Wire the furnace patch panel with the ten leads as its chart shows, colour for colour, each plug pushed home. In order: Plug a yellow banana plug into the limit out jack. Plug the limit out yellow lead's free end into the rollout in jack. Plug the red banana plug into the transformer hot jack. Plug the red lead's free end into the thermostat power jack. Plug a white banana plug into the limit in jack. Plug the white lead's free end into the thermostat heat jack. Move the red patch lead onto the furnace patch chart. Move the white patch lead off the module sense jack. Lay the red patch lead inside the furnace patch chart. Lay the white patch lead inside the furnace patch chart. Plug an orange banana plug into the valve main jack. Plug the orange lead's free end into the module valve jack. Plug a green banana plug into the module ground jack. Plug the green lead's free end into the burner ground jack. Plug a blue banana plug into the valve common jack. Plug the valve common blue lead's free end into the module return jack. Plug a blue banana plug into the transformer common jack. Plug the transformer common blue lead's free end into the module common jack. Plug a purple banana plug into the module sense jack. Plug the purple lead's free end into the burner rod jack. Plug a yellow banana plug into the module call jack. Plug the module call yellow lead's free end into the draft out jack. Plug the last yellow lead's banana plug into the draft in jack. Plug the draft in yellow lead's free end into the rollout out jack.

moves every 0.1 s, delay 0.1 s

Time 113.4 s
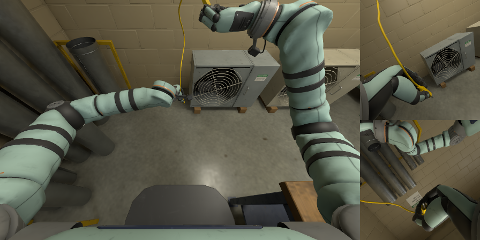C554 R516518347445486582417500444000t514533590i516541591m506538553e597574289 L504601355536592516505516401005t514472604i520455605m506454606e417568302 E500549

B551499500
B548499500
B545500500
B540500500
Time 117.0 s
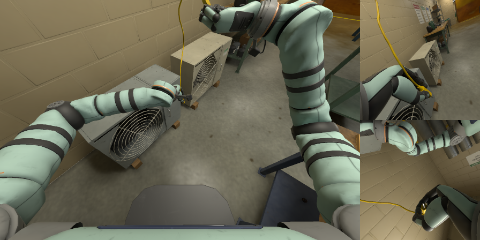C554 R516518347445486582417501444000t514533590i516541591m506538553e595574292 L504600356536592516505516401005t514472604i520455605m506454606e415568299 E500549

B563497428
B561497429
B559497431
B557498434
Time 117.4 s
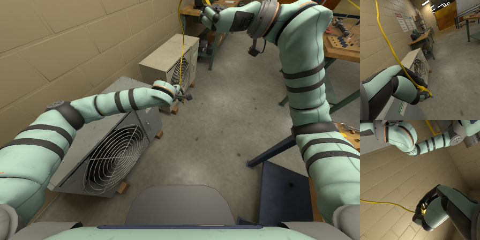C554 R516518347445486582417500444000t514533590i516541591m506538553e595574291 L504601355536592516505516401005t514472604i520455605m506454606e415568299 E500549

B554498437
B551498440
B549498444
B545498448
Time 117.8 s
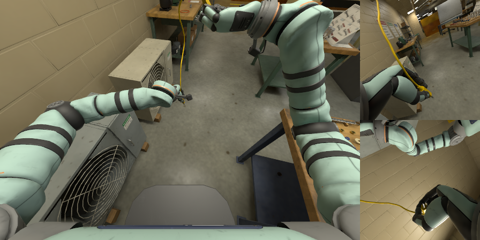C554 R516518346445486582417501444000t514533590i516541591m506538553e596574292 L504601355536592516505516401005t514472604i520455605m506454606e415568300 E500549

B541499452
Ri501494496 B537499457
B533499461
Rt501507497 B529499466
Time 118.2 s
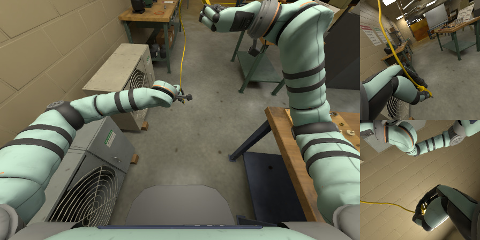C554 R516518346445486582417500444000t514533590i517541591m506538553e596574292 L504601355536592516505516401005t514472604i520455605m506454606e415568301 E500549

B524500472
B520500477
Ri500494496 B515500483
Rt501507496 B510500489
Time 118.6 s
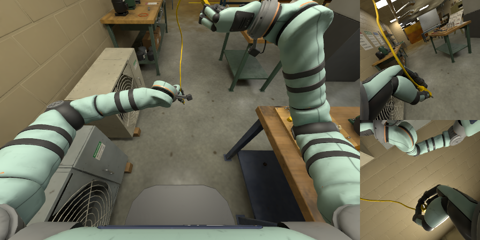C554 R516518346445486582417500444000t514534590i517541591m506538553e596574292 L504601355536592516505516401005t514472604i520455605m506454606e416568303 E500549

Ri500493495 B505500494
hold
hold
hold
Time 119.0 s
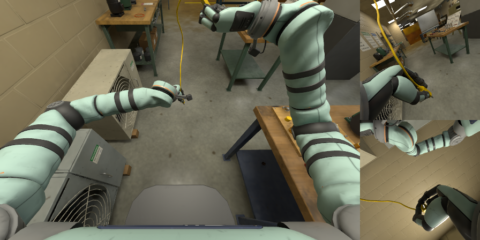C554 R516518346445486582417500444000t514534590i517541591m506538553e597574292 L504600355536592516505516401005t514472604i520455605m506454606e417568305 E500549

hold
hold
hold
hold
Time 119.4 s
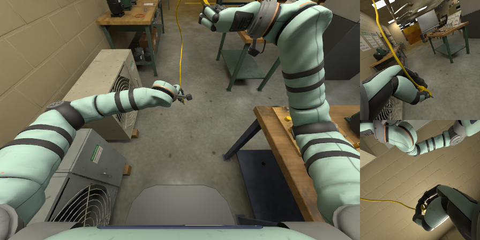C554 R516518347445486582417500444000t514534590i517541591m506538553e597574293 L504601356536592516505516401005t514472604i520455605m506454606e417568305 E500549

hold
hold
B503500500
B508500500
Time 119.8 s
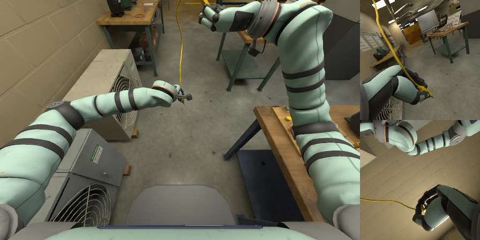C554 R516518347445485582417501444000t514534590i517541591m506538553e597574293 L504600356536592517505516401005t514472604i520455605m506454606e417568305 E500549

B513500500
B518501500
B524501500
B529501500
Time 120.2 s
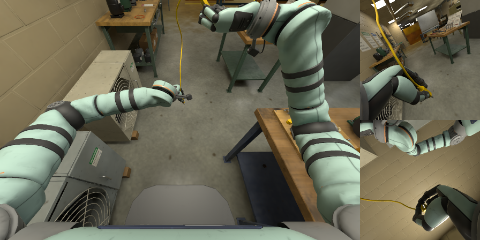C554 R516518347445486582417500444000t514534590i517541591m506538553e597574292 L504601356536592516505516401005t514472604i520455605m506454606e417568305 E500549

B533501501
B537501501
B542501500
B546502500
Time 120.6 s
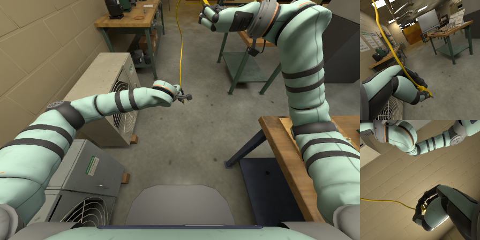C554 R516518347445486582417500444000t514534590i517541591m506538553e597574291 L504600356536592517505516401005t514472604i520455605m506454606e417568304 E500549

B550502501
B553502501
B556502501
B559502501
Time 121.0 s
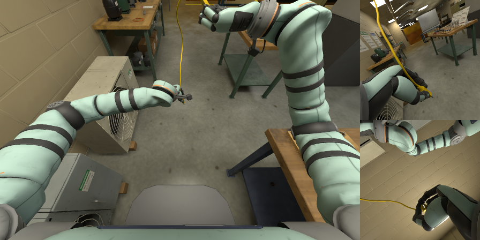C554 R516518347445486582417500444000t514534590i517541591m506538553e597574290 L504601356536592516505516401005t514472604i520455605m506454606e417568302 E500549

B561502500
B563502500
B564502501
B564502501
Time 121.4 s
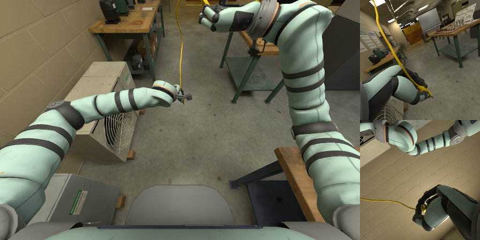C554 R516518347445486582417500444000t514534590i517541591m506538553e597574289 L504600356536592516505516401005t514472604i520455605m506454606e417568302 E500549

B565502501
B565502501
B564502501
B563502500
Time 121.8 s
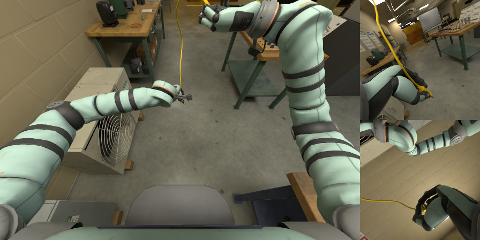C554 R516518347445486582417500444000t514534590i517541591m506538553e597574289 L504601356536592516505516401005t514472604i520455605m506454606e417568302 E500549

B562502500
B560502501
B557502501
B555501501
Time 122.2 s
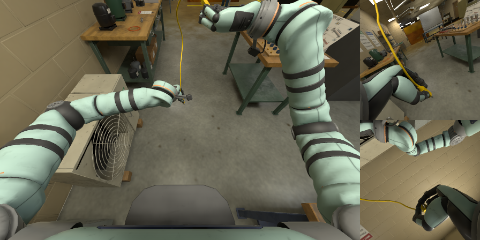C554 R516518347445486582417500444000t514534590i517541591m506538553e597574289 L504601355536592516505516401005t514472604i520455605m506454606e417568302 E500549

B552501501
B548502500
B545502500
B541501501
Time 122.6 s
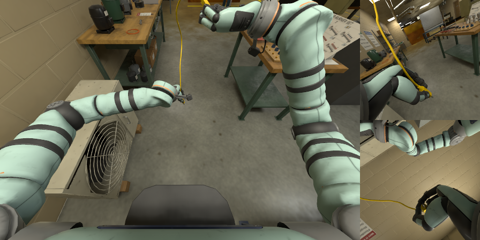C554 R516518346445486582417500444000t514534590i517541591m506538553e597574289 L504601355536592516505516401005t514472604i520455605m506454606e416568302 E500549

B536501501
B531501500
B527501500
B522501500
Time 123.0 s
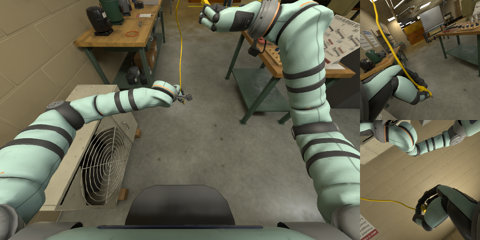C554 R516518346445486582417500444000t514534590i517541591m506538553e597574290 L504601355536592516505516401005t514472604i520455605m506454606e417568303 E500549

B516501500
B511500500
B506500500
B503500499
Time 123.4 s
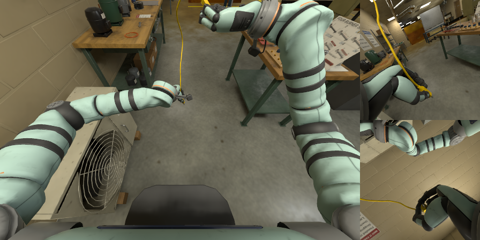C554 R516518346445486582417500444000t514534590i517541591m506538553e597574291 L504601355536592516505516401005t514472604i520455605m506454606e417568304 E500549

B504500495
B508500489
B514500484
B519500478
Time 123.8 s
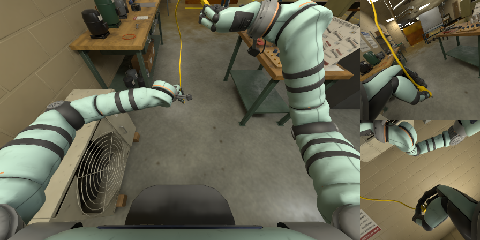C554 R516517347445485582417501444000t514534590i517541591m506538553e597574294 L504600356536592517505516401005t514472604i520455605m506454606e416568305 E500549

B524500472
B528500468
B532500463
B536499457
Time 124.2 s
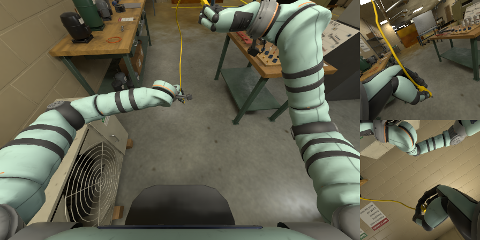C554 R516518347445486582417500444000t514534590i517541591m506538553e596574293 L504601356536592516505516401005t514472604i520455605m506454606e416568302 E500549

B541499452
B544499449
B548498445
B551498441
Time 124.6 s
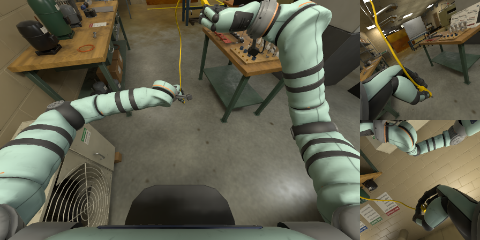C554 R516518347445486582417501444000t514534590i517541591m506538553e596574293 L504601356536592516505516401005t514472604i520455605m506454606e415568301 E500549

B554498437
B556498434
B558498432
B561497430
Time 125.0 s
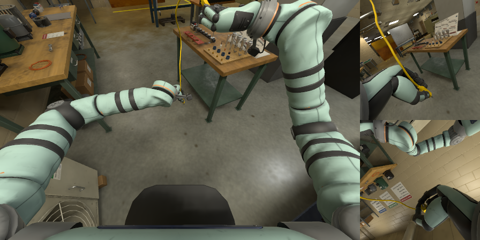C554 R516518347445486582417501444000t514534590i517541591m506538553e595574292 L504601356536592516505516401005t514472604i520455605m506454606e415568300 E500549

B562497428
B563497426
B564497425
B565497425
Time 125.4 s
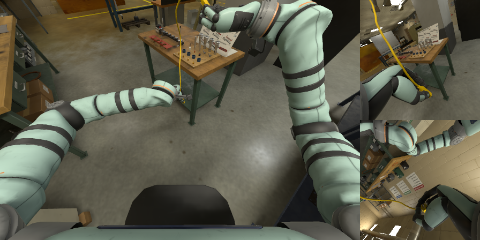C554 R516518347445486582417501444000t514534590i517541591m506538553e595574292 L504601356536592516505516401005t514472604i520455605m506454606e415568299 E500549

B565497425
B565497425
B564497425
B563497426
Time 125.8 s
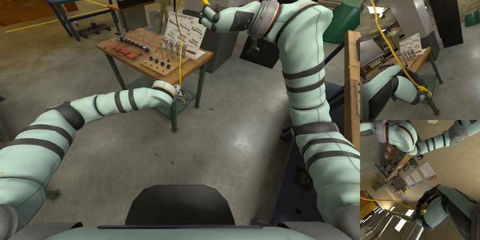C554 R516518347445486582417501444000t514534590i517541591m506538553e595574292 L504601356536592516505516401005t514472604i520455605m506454606e415568299 E500549

B562497428
B560497430
B558497432
B556498435
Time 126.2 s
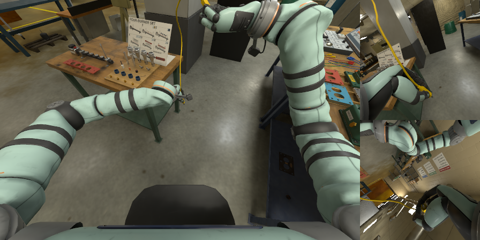C554 R516518347445486582417501444000t514534590i517541591m506538553e595574292 L504601355536592516505516401005t514472604i520455605m506454606e415568299 E500549

B553498439
B551498442
B547498445
B543499449
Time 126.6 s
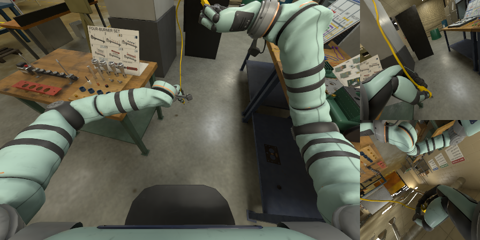C554 R516518346445486582417501444000t514534590i517541591m506538553e596574292 L504601355536592516505516401005t514472604i520455605m506454606e415568300 E500549

B540499453
B536499458
B532500464
B527500468
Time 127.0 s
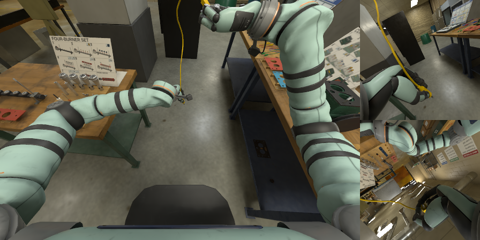C554 R516518346445486582417500444000t514534590i517541591m506538553e596574292 L504601355536592516505516401005t514472604i520455605m506454606e415568302 E500549

B522500473
B518500479
B514500485
B509500490
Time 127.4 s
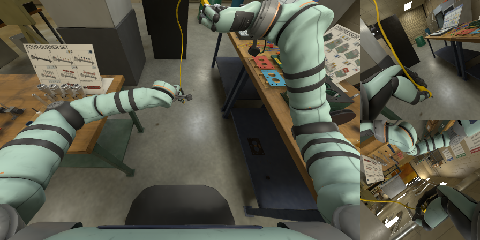C554 R516518346445486582417500444000t514534590i517541591m506538553e597574292 L504601355536592516505516401005t514472604i520455605m506454606e416568303 E500549

hold
B502500499
B505500500
B509500500
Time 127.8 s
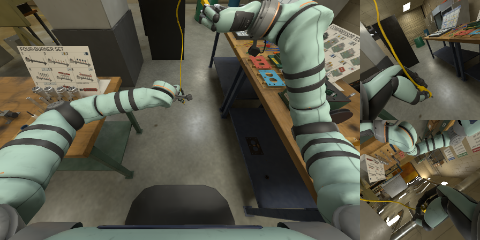C554 R516517346445485582417501444000t514534590i517541591m506538553e597574293 L504600356536592517505516401005t514472604i520455605m506454606e417568305 E500549

B513500500
B517499500
B521499500
B524500500
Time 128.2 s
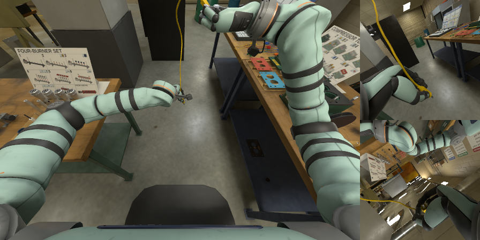C554 R516518347445486582417500444000t514534590i517541591m506538553e597574292 L504601356536592516505516401005t514472604i520455605m506454606e417568304 E500549

B528500500
B532499500
B536499500
B539499500
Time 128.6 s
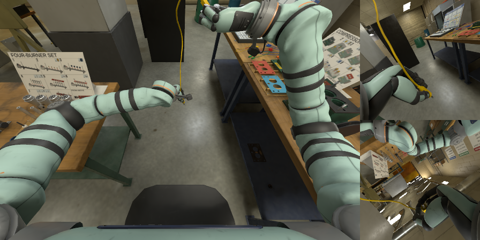C554 R516518347445485582417501444000t514534590i517541591m506538553e597574292 L504600356536592517505516401005t514472604i520455605m506454606e417568304 E500549

B542499500
B545499500
B548499500
B551499500
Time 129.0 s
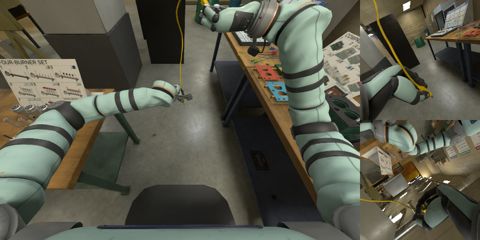C554 R516518347445486582417500444000t514534590i517541591m506538553e597574290 L504601356536592516505516401005t514472604i520455605m506454606e417568303 E500549

B553499500
B555499500
B558499500
B560499500
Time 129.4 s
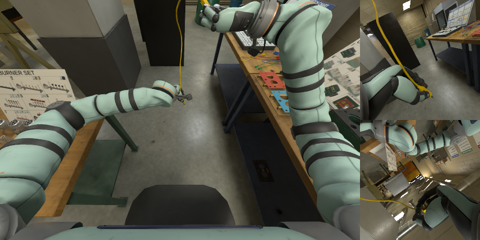C554 R516518347445486582417500444000t514534590i517541591m506538553e597574290 L504601356536592516505516401005t514472604i520455605m506454606e417568302 E500549

B561499500
B562498500
B564498500
B565499499
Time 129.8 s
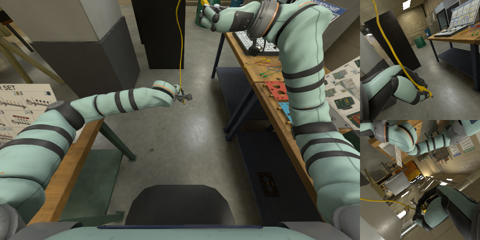C554 R516518347445486582417501444000t514534590i517541591m506538553e597574289 L504601356536592516505516401005t514472604i520455605m506454606e417568302 E500549

B566499499
B566499500
B566499500
B566498500
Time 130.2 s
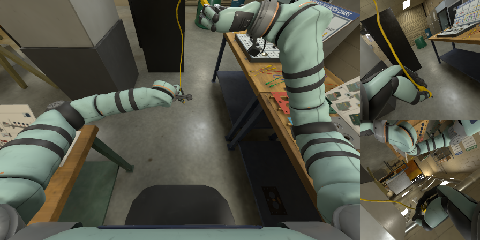C554 R516518347445486582417500444000t514534590i517541591m506538553e597574289 L504601356536592516505516401005t514472604i520455605m506454606e417568301 E500549

B566498500
B565499500
B565499500
B564499500
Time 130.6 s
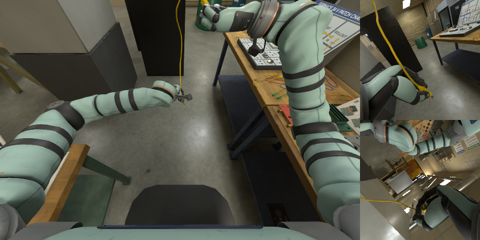C554 R516518347445486582417500444000t514534590i517541591m506538553e596574289 L504601356536592516505516401005t514472604i520455605m506454606e416568302 E500549

B562499500
B560498500
B559498500
B557499500
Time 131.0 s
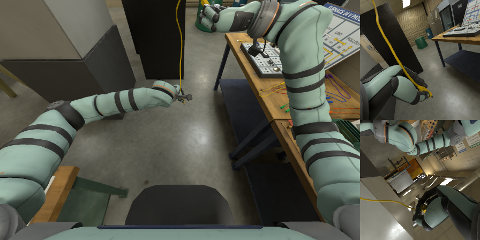C554 R516518347445486582417500444000t514534590i517541591m506538553e597574289 L504601355536592516505516401005t514472604i520455605m506454606e417568302 E500549

B555499499
B553499499
B551499500
B547499500
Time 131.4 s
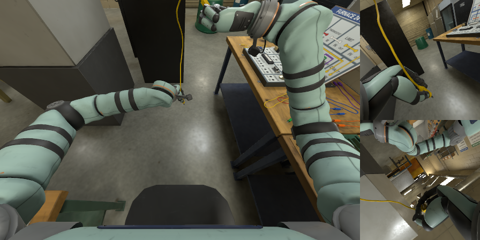C554 R516518347445486582417500444000t514534590i517541591m506538553e597574289 L504601356536592516505516401005t514472604i520455605m506454606e417568302 E500549

B544499500
B541499500
B538499500
B534500500
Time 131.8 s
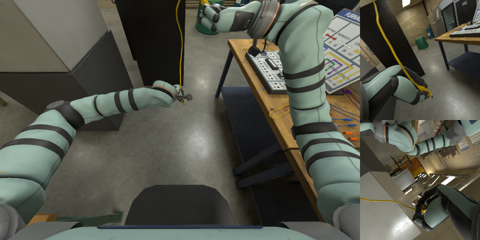C554 R516518346445486582417500444000t514534590i517541591m506538553e597574290 L504601355536592516505516401005t514472604i520455605m506454606e416568303 E500549

B531500500
B528499500
B524499500
B520500500
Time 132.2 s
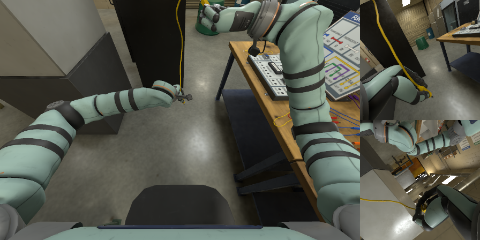C554 R516518346445486582417500444000t514534590i517541591m506538553e597574291 L504601355536592516505516401005t514472604i520455605m506454606e417568303 E500549

B516500500
B512500500
B508500500
hold
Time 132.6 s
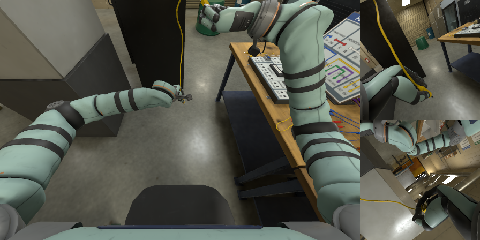C554 R516518346445486582417500444000t514534590i517541591m506538553e597574292 L504601355536592516505516401005t514472604i520455605m506454606e417568304 E500549

B502500498
B504503493
B508506487
B513509480
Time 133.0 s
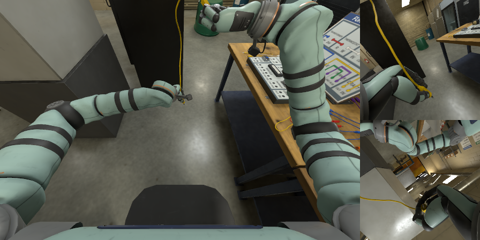C554 R516517347445485582417500444000t514534590i517541591m506538553e596574294 L503600356536592517505516401005t514472604i520455605m506454606e416568305 E500549

B518512473
B522515467
B526518461
B530520455
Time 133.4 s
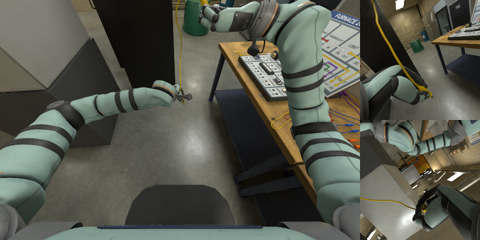C554 R516518347445486582417500444000t514534590i517541591m506538553e596574293 L504601356536592516505516401005t514472604i520455605m506454606e416568303 E500549

B534523450
B537525445
B541526440
B544528435
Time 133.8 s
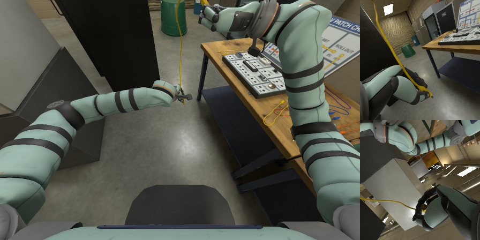C554 R516518347445486582417501444000t514534590i517541591m506538553e597574294 L504600356536592517505516401005t514472604i520455605m506454606e416568302 E500549

B546530431
B549531428
B552532425
B553533423
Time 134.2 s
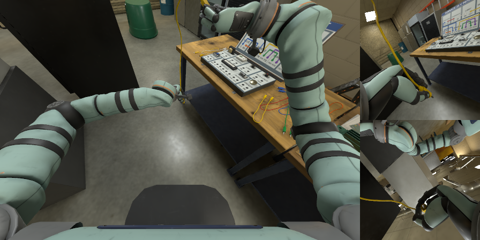C554 R516518347445486582417501444000t514534590i517541591m506538553e597574294 L504600356536592517505516401005t514472604i520455605m506454606e417568301 E500549

B554534421
B556535419
B556535418
B556534418
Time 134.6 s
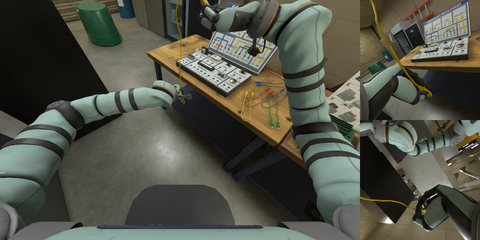C554 R516518347445486582417501444000t514534590i517541591m506538553e597574293 L504600356536592516505516401005t514472604i520455605m506454606e417568300 E500549

B556534418
B556535419
B555534420
B554533421
